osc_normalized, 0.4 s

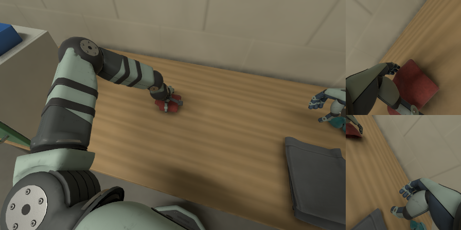R 575 -236 253, -1 0 -100, 90 43 -1, 36, tips 13 15 104, 18 63 106, 3 63 105, -11 64 102. L 584 276 29, 1 0 -100, -97 -23 -1, 81, tips 13 24 95, 18 -103 96, 3 -103 97, -10 -104 94. Base. Head 26 54. Camera 120 32 652, 52 25 -82, 43 -90 0

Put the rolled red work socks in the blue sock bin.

[0.000, 0.000, 0.000, 0.000, 0.000, 0.000, 0.11, 0.000, 0.000, 0.000, 0.000, 0.000, 0.000, 0.000, 0.000, 0.000, 0.000, 0.000, 0.000, 0.000, 0.000, -0.083, 0.000, 0.000, 0.000, -1.00, 0.000, 0.000, 0.000, 0.000, 0.000, 0.000, 0.000, 0.000, 0.000, 0.000, 0.000, 0.000, 0.000, 0.000, 0.000, 0.000, 0.000]
